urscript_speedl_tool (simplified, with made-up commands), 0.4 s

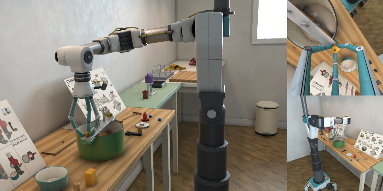R -230 408 1084, 0 100 0, -3 0 -100, 21, tips 0 -17 198, 14 7 199, -16 10 199. Base. Camera 542, -1 24 97, 100 4 0

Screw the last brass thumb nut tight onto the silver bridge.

speedl(in_tool([0.000, 0.000, 0.000, 0.00, 0.00, 0.10]), a=5)
rq_move(245)
set_thumb([0.000, 0.000, 0.000])
set_index([0.000, 0.000, 0.000])
set_middle([0.000, 0.000, 0.000])
set_base([0.000, 0.000, 0.000])
